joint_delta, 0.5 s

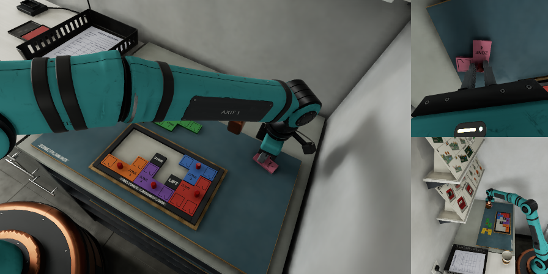R joints 28 26 82 0 72 -133, 802 -399 33, 0 1 -100, -97 -26 0, 18. Camera 375 -462 614, 49 32 -81, 66 -74 11

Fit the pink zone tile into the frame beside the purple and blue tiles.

R499499502496497502482
